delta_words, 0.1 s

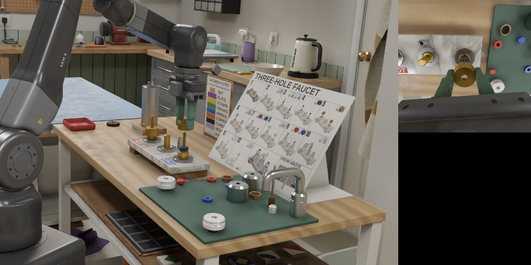R -17 350 1463, 0 100 0, 58 0 -82, 38. Base. Camera 495, 1 25 97, 100 -6 0

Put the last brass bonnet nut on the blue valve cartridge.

R down 8 close 10 B500500500
